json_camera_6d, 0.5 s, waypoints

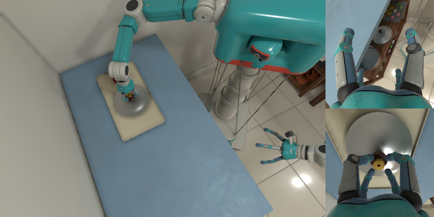R -173 -75 1028, 6 41 91, 94 30 -19, 40, tips 0 -26 123, 27 0 123, 0 27 123, -26 0 123. L 455 167 883, -68 -3 73, 15 -98 10, 126, tips 0 73 123, 73 0 123, 0 -73 123, -73 0 123. Base. Camera 965, -6 -42 -91
{"right": {"position": [-0.173, -0.075, 1.028], "rotation": [0.347, -0.863, 0.367, 0.936, 0.295, -0.190], "gripper": 0.040, "thumb": [0.000, -0.026, 0.123], "index": [0.027, 0.000, 0.123], "middle": [0.000, 0.027, 0.123], "ring": [-0.026, 0.000, 0.123]}, "left": {"position": [0.455, 0.167, 0.883], "rotation": [-0.714, -0.178, -0.677, 0.152, -0.984, 0.098], "gripper": 0.126, "thumb": [0.000, 0.073, 0.123], "index": [0.073, 0.000, 0.123], "middle": [0.000, -0.073, 0.123], "ring": [-0.073, 0.000, 0.123]}, "base": [0.000, 0.000, 0.000]}

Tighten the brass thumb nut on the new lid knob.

{"right": {"position": [-0.174, -0.075, 1.028], "rotation": [-0.662, -0.668, 0.340, 0.747, -0.623, 0.231], "gripper": 0.040, "thumb": [0.000, -0.026, 0.123], "index": [0.027, 0.000, 0.123], "middle": [0.000, 0.027, 0.123], "ring": [-0.026, 0.000, 0.123]}, "left": {"position": [0.456, 0.167, 0.884], "rotation": [-0.714, -0.178, -0.678, 0.153, -0.983, 0.098], "gripper": 0.126, "thumb": [0.000, 0.073, 0.123], "index": [0.073, 0.000, 0.123], "middle": [0.000, -0.073, 0.123], "ring": [-0.073, 0.000, 0.123]}, "base": [0.000, 0.000, 0.000]}
